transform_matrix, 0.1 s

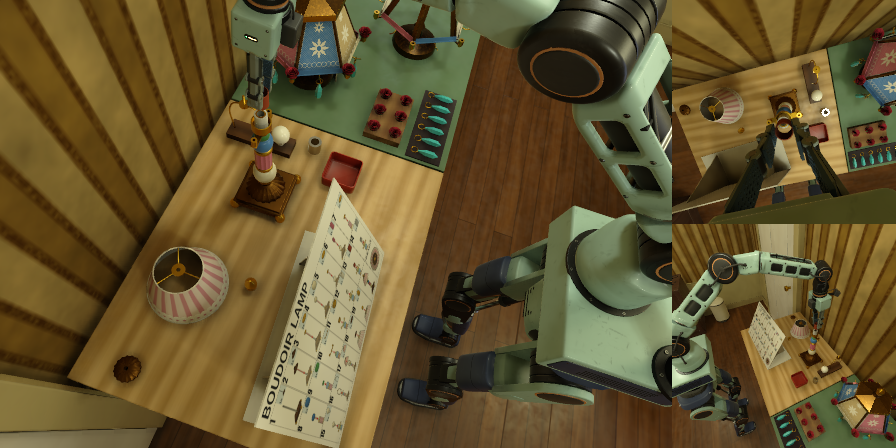R 675 -96 355, 10 0 -100, 0 -100 0, 28. Base. Camera 457 373 929, 3 -43 -90, -95 -30 11
matrix: 0.995 -0.003 0.097 0.675 -0.003 -1.000 0.000 -0.096 0.097 -0.001 -0.995 0.355; gripper: 0.028
base: 0.000 0.000 0.000

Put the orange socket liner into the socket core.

matrix: 0.995 -0.002 0.097 0.675 -0.002 -1.000 0.000 -0.095 0.097 -0.001 -0.995 0.351; gripper: 0.025
